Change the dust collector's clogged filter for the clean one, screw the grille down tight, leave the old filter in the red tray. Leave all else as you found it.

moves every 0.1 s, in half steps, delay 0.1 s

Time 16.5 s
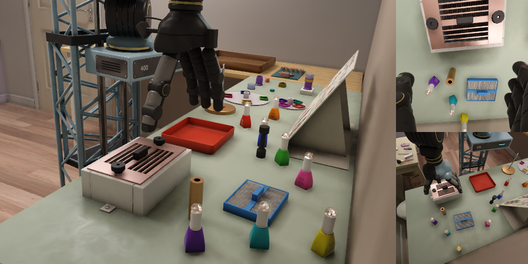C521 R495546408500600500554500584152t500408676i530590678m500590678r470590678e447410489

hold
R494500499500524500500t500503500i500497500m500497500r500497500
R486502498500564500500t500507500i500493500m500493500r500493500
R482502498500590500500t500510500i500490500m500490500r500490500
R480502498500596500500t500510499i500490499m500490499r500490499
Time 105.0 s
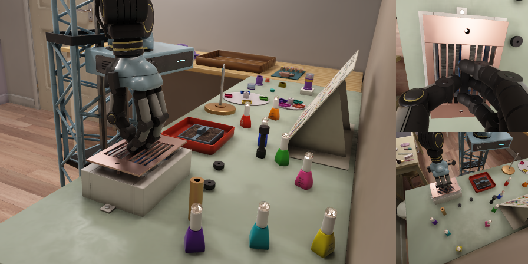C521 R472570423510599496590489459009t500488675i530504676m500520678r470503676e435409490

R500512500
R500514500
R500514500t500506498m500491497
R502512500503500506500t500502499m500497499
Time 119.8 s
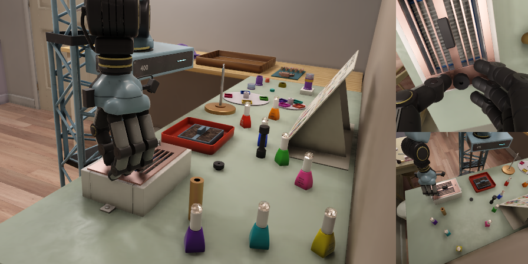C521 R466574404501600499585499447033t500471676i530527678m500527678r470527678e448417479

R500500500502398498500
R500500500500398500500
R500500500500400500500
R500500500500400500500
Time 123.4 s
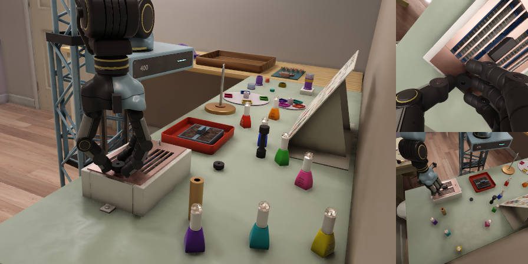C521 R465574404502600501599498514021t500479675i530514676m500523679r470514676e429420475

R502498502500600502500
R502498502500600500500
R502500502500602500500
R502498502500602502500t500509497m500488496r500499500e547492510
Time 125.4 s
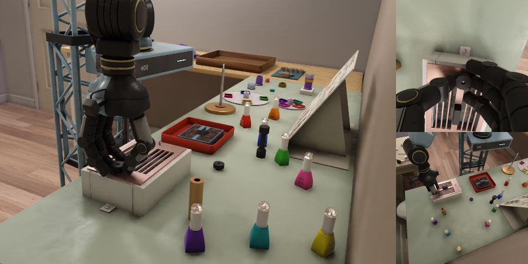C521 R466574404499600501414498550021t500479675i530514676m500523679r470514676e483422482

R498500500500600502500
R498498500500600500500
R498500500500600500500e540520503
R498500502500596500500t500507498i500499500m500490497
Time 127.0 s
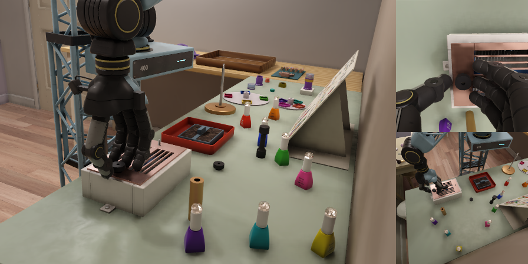C521 R465574404501600502547498588033t500471676i530526678m500528678r470526678e513439484

R500496502500446500500i500501500
R500496502500416500500
R502496502500406500500
R502498502500404500500
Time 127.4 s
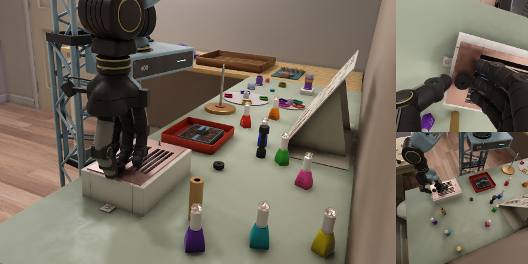C521 R465574404500600502505498600033t500471676i530527678m500527678r470526678e506433484

R500500502500404500500
R500500500498402500500
R500498500498402500500
R500498500500402500500
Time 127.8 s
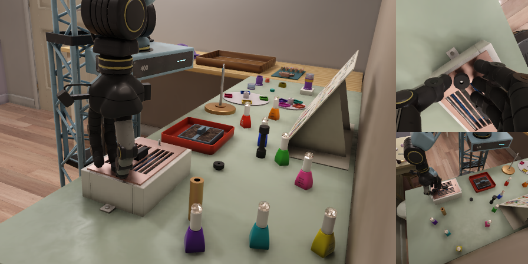C521 R465574404499600501437498577033t500471676i530527678m500527678r470527678e496427484

R500498500500402500500
R500500500500400500500
R500498500500400500500
R500500500500402500500
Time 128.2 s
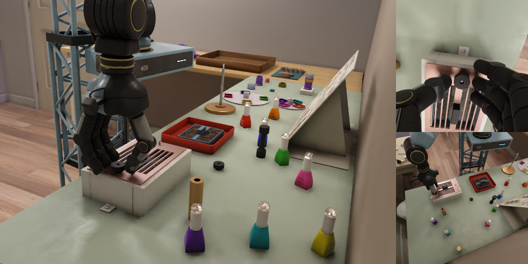C521 R465574404498600500401498514033t500471676i530527678m500527678r470527678e486422484

R500500500500402498500
R500500502500402498500
R500498500500402500500
R500498500500402500500
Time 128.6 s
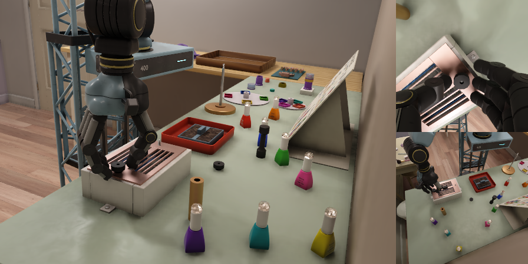C521 R465574404499600499418498443033t500471676i530527678m500527678r470527678e475419483

R500500500500402500500
R500500500500402500500
R502500502500402500500
R500500500500402500500
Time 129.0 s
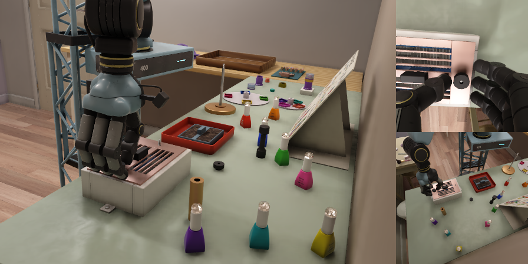C521 R466574404499600498478498403033t500471676i530527678m500527678r470527678e465417481

R498500500500400500500
R500498500500400500500
R500498500500402498500
R500500500502402498500
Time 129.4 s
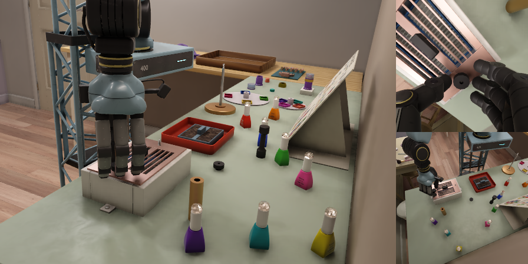C521 R466573404500600498550498413033t500471676i530527678m500527678r470527678e454416480

R500500500502402500500
R500500500500402500500
R500500502500400500500
R498500502500398500500
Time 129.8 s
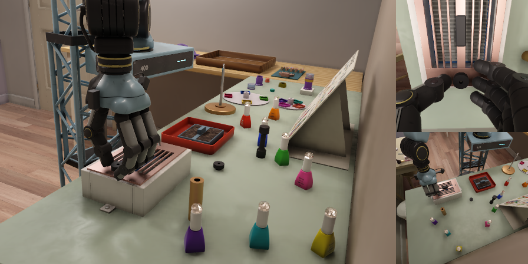C521 R466573404501600500595499470033t500471676i530527678m500527678r470527678e445417478

R500500500500396500500
R500500500500396498500
R500500500500398498500
R500500500500398500500
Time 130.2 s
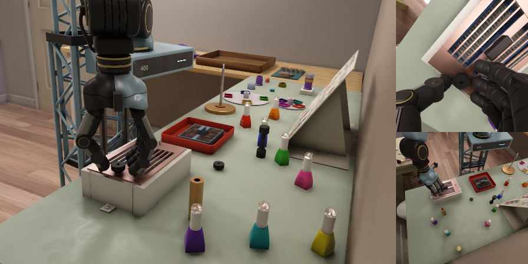C521 R466574404502600501589498546033t500471676i530527678m500527678r470527678e434419476

R500500500500396500500t500503500i500497500m500497500r500498500
R500502498500396500500t500507500i500493500m500494500r500494500
R498502498500416500500t500510500i500490500m500491500r500491500
R500502498500458500500t500511500i500489500m500489500r500489500
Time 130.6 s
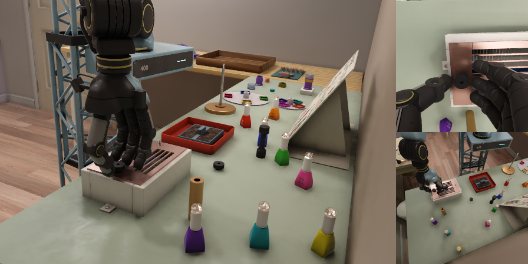C521 R466574404500600502533498595026t500474676i530523678m500524678r470523678e425422474

Rt500503498i500500499m500499499r500500499
R500502500500500500500t500510495i500498498m500494497r500499498
Rt500518491i500495497m500489495r500496497
R500502502500522498500t500520491i500493497m500488496r500493498
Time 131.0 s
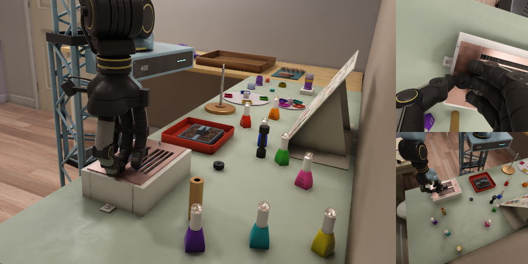C521 R465574404500600502522498598021t500479675i530517677m500523678r470518676e425423474

R496500502502564498500t500520492i500492498m500485496r500492498
R496500502504596498500m500484495
R496500502502608498500m500482494
R496500503500608500500i500498499m500481494r500498499
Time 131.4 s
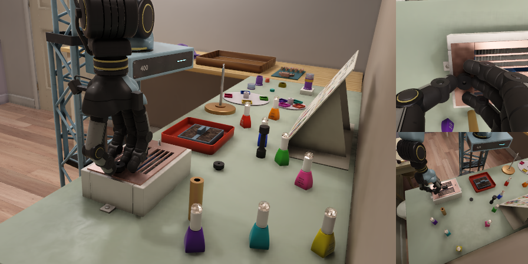C521 R465574403503600503566496575020t500482674i530509674m500525678r470510674e430421475

R497500506500606500500m500479494r500498500
R497500506500604500500t500517493
R499500506500602500500i500499500
R501500506500602502500
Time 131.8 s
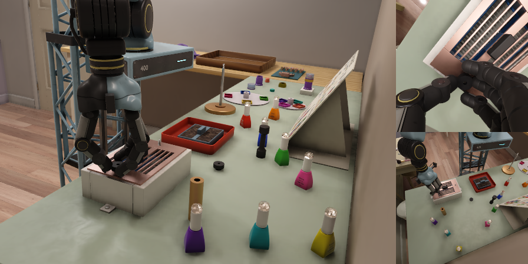C521 R464574404505600500600495506020t500483674i530508674m500526679r470509674e440418478

R503500506500600502500t500517493i500499500m500477493r500499500
R503500506500598500500
R503500504500598500500
R505500505502600500500
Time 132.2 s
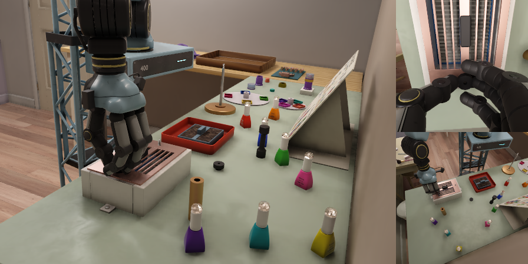C521 R464574405504600497577495436019t500483674i530507674m500526679r470508674e451416480

R506500503502600502500i500499500m500476492r500499500
R506500503502600502500
R508500501500598502500
R506502501500598500500e554506507
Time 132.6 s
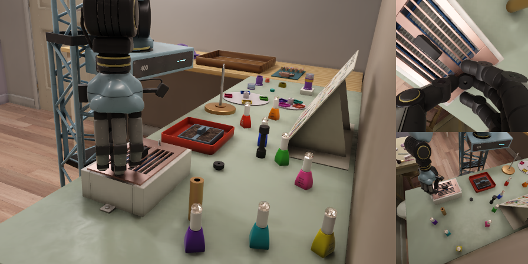C521 R465574406501600496513496401020t500483675i530506674m500526679r470507674e463416483

R506500499500600500500
R506500499502600500500
R506500497502598500500
R504502497502598500500t500517493i500499500m500475492
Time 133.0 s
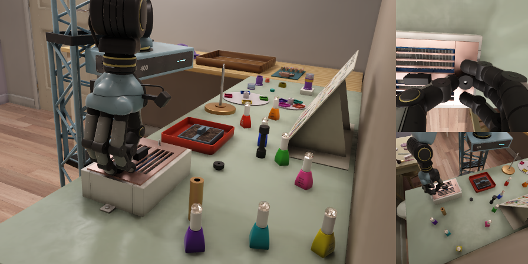C521 R466574405498600496442496419019t500483675i530506674m500526679r470507674e475418484

R504502497500600500500
R503500494500600500500
R503500494502598500500
R501502494502598500500t500518492i500499500m500474491r500499499
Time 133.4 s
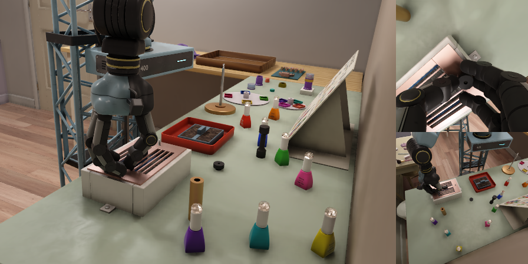C521 R467574405496600499402496479019t500483675i530505674m500526679r470507674e488423484

R498502496500600500500
R498502496500600500500
R497502496500600500500
R497502496500600500500
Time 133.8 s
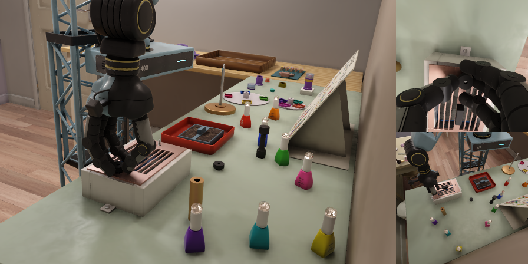C521 R467574403496600502414496551019t500484675i530505674m500526679r470506673e499429484

R496502498500600500500
R494500497500592500500
R496500500500558500500
R498502502500522498500
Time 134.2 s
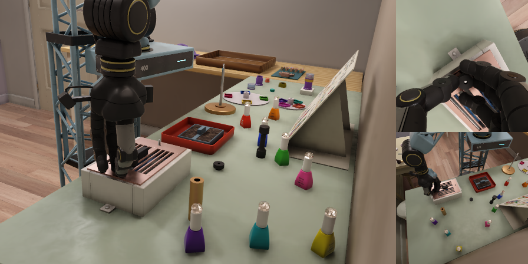C521 R466574403498600504466495594019t500484675i530505674m500526679r470506673e506435483

hold
hold
R500500502496500500500t500509497m500486496
R500500504492502499500t500500499m500499500
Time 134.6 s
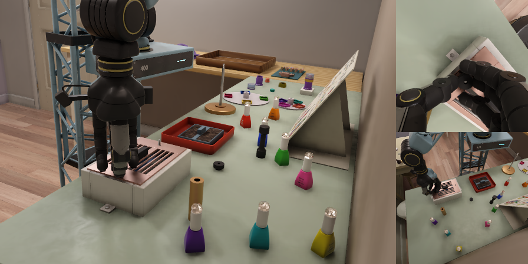C521 R466574403499600504469496595019t500484675i530505674m500526679r470506673e506434483

R499500506492502497500t500499500i500501500m500501500r500501500
hold
R498500504t500501499i500502500m500501500r500502500
R498498504t500500499i500502500m500502500r500502500
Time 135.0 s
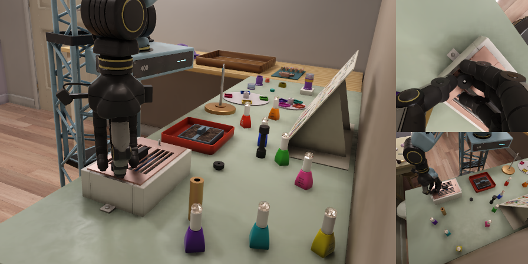C521 R466574403500600500469500595023t500480676i530505674m500527679r470507673e505432485

R497498506t500496499i500506501m500506500r500506501
R498494504500498500500t500491500i500516503m500507500r500514503
R498478502500488500500t500491500i500517504m500504500r500516504
R502460504500472500500t500496500i500510503m500497499r500509503
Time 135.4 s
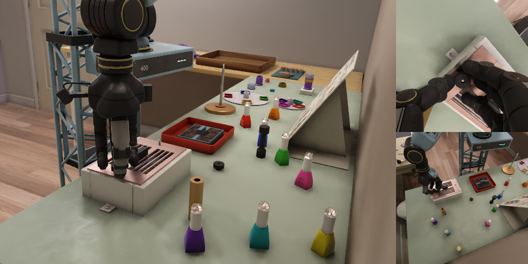C521 R465573404500600500468500595035t500474675i530515675m500533679r470515675e504430486

R520458517500444500500t500497500i500508502m500499499r500508502
R543466531500420500500i500506501r500505501
R557480543500404502500m500500499r500505501
R561488548500398502500m500499500
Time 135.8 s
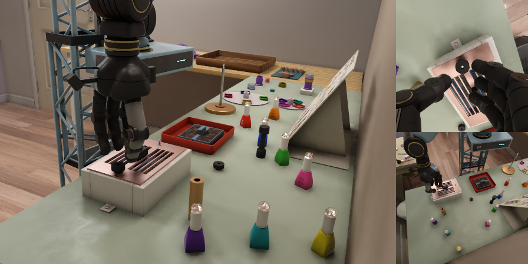C521 R471565409500600500429500570038t500470676i530526678m500532678r470525678e498421495

R562494550500396500500m500498500
R564498550502394500500m500497500
R564500550502396500500m500497500
R565500548500396500500
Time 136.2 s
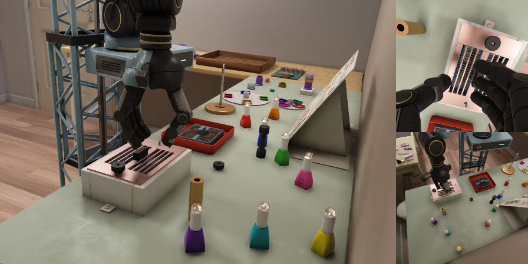C521 R485564419499600500400499499036t500470676i530527678m500530678r470527678e492413502

R562498550500396500500
R564498550500396500500
R564500550500396500500
R562502550500396500500
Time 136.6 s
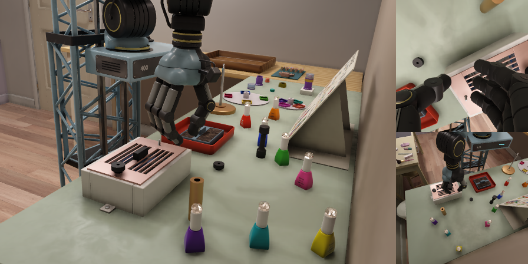C521 R499564430499600499430498428035t500470676i530527678m500528678r470527678e487408508

R562506550502396498500
R562514550502396498500
R557526543500396500500
R550540538500396500500
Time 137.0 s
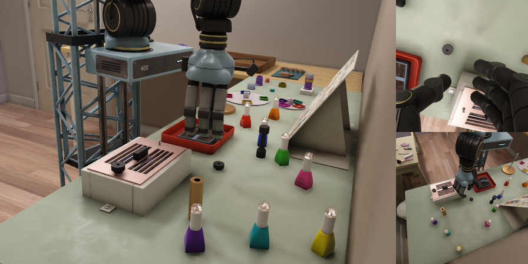C521 R512566441500600499502499400035t500470676i530527678m500528678r470527678e485407508

R535558528500398498500
R520568515500402498500
R507564507500420498500
R504554502500442498500
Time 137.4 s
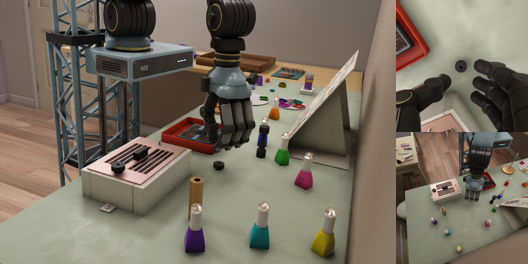C521 R519579446501600499569499428035t500470676i530527678m500528678r470527678e485413498

R500532500500470498500
R498512500500490500500
hold
hold
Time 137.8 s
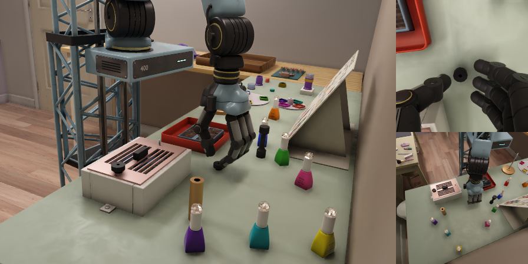C521 R519585446501600499583499444035t500470676i530527678m500528678r470527678e486415494

R498516500
R498530502t500501500i500498500m500499500r500498500
R498532502t500505500i500495500m500495500r500495500
R500522500t500508500
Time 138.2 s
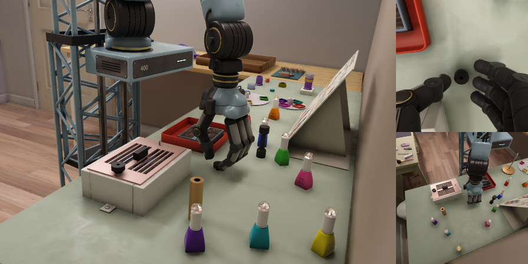C521 R519589446501600499582499443034t500470676i530527678m500528678r470526678e487418491

R498512502t500504500i500495500m500495500r500495500
R500504500t500504500i500495500m500495500r500495500
R500500500t500504500m500495500
Rt500502500i500500499m500499500r500500499
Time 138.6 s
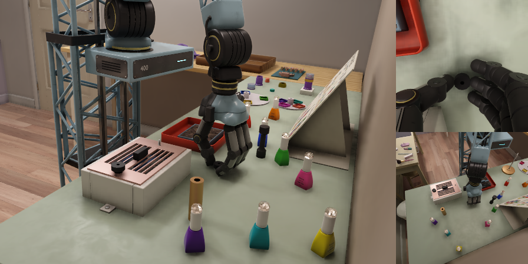C521 R519591446501600499582499443023t500475676i530520678m500522678r470520678e488419490

Rt500504498i500500499m500499499r500500499
R500498500t500507497i500498499m500497498r500499499
R500492500500498498500
R500474500500480498500m500494498r500497499
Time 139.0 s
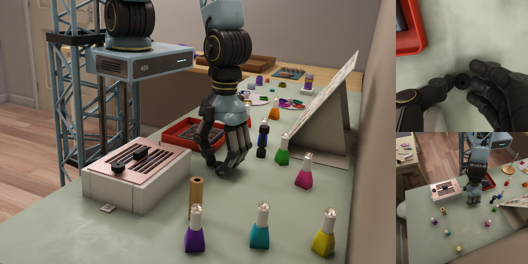C521 R519591446501600499582499443022t500478675i530519677m500523678r470519677e487418490

R500456500500456500500r500498500
R498444500500430500500t500504499i500499500
R498438500500410500500m500493498
R494438497500404500500
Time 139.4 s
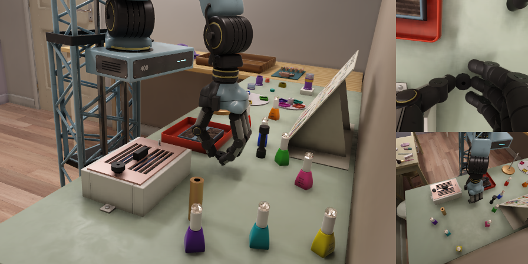C521 R519581446502600500598498480022t500479674i530517677m500524678r470517677e476412493

R490440499500406500500r500499500
R480448496500410500500
R468458494500412500500t500505499
R461468493500414500500i500499500m500492498
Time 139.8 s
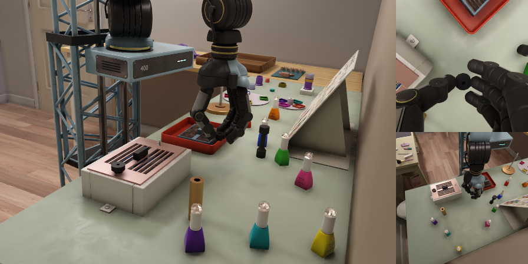C521 R516569446502600501588498547022t500479675i530517677m500524678r470517677e463407495

R453476492500416500500
R449482492500416500500
R447490492500416502500r500499500
R447496491500414502500
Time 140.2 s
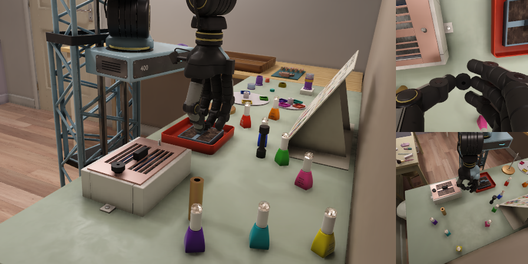C521 R505564444501600501542498591021t500479675i530516677m500524678r470517677e450406496

R449500492502414500500
R446502493502416500500e439508487
R445504491500416500500e439508489
R445508491498414500500e441510489
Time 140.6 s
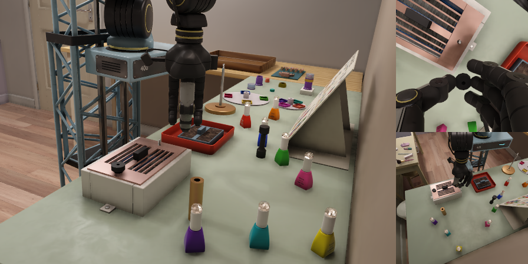C521 R494564443500600502480498598021t500479675i530516677m500524678r470516677e438407493

R449510492500414500500e441514487
R460516495500430500500e440522477
R474520497500448502500e441528469
R482522498500460502500e434538462
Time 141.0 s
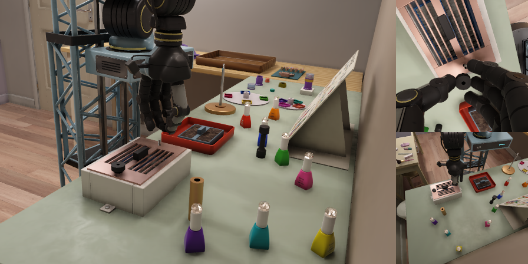C521 R484567441499600501430498572021t500479675i530516677m500524678r470516677e425412489

R490516497500476500500e449530472
hold
R502500502500498500500
hold
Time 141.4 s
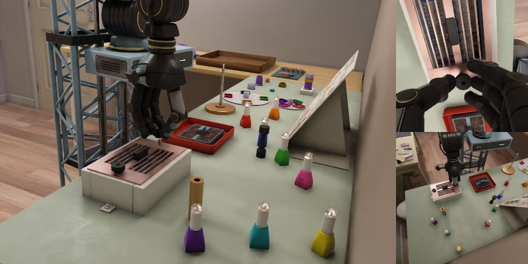C521 R482569441499600501420498560021t500479675i530516677m500524678r470516677e418415485

hold
R500502498e495504495
R500506498498500500500e489510489
R500510498e491510489
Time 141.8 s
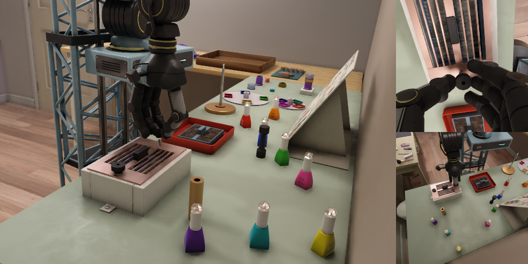C521 R482570441499600501420498560021t500479675i530516677m500524678r470516677e417416484

R500512500e499508490
R502514500e503506490
R500512500e505506491
R500510500i500499500m500491498e503506494
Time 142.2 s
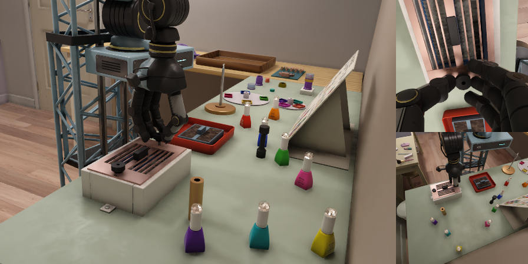C521 R482572440499600501420499560021t500479675i530516677m500524678r470516677e417418482

R500506500500506500500e506502497
R500502500500542500500
R498500500500580500500
R498500500500600500500
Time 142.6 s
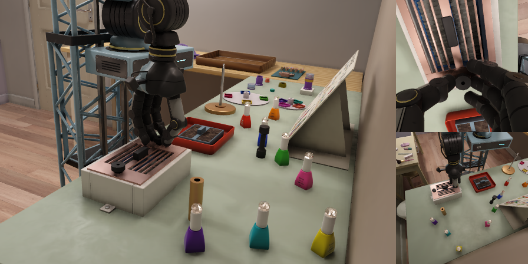C521 R482573440499600501434499575021t500478675i530515677m500523678r470516677e422416483

R498500498500604500500
R498500500500606498500
R498500500500606498500
R498500500500606500500
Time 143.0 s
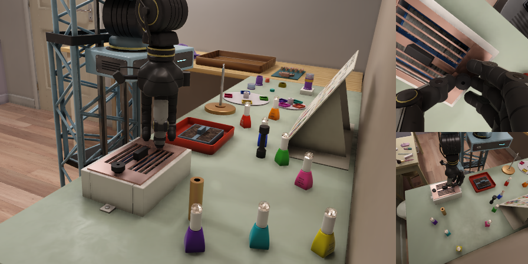C521 R482573440501600502507498600021t500478675i530515677m500523678r470516677e431411487

R500500500500606500500
R498500502500606500500
R498500502500604500500
R500500502500604500500
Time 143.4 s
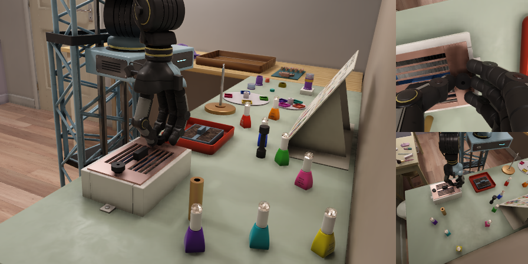C521 R482574440502600501576498565021t500478675i530515677m500523678r470516677e441408491

R500500502500606500500
R500500502500604500500
R500500502500602500500
R500500502500602500500
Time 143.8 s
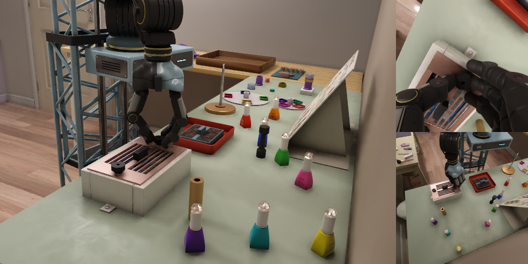C521 R481574441502600499600498492021t500478675i530515677m500523678r470516677e450406495

R500500502500600500500
R500500502500600500500
R502500500502600500500
R502500500502602500500
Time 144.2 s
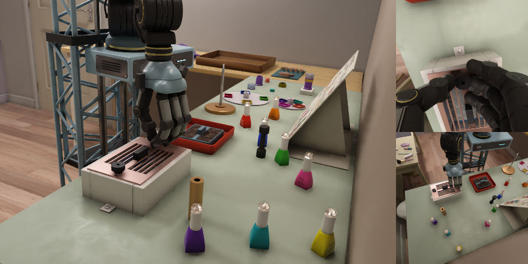C521 R482574441502600498567498426021t500478675i530515677m500523679r470516677e459405498

R502500500500602500500
R502500500500600500500
R502500500500600500500e535502510
R502500500500600500500
